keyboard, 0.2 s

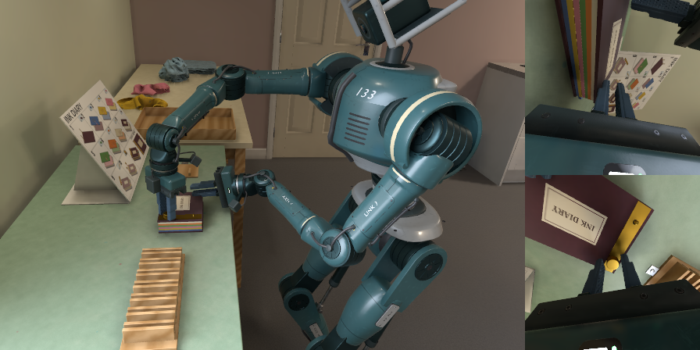R -221 549 852, -1 100 0, 74 1 -67, 29. L -166 549 979, -97 23 13, -22 -97 3, 11. Base. Camera 604, 2 45 89, 100 -5 0

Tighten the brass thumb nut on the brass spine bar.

R> q1
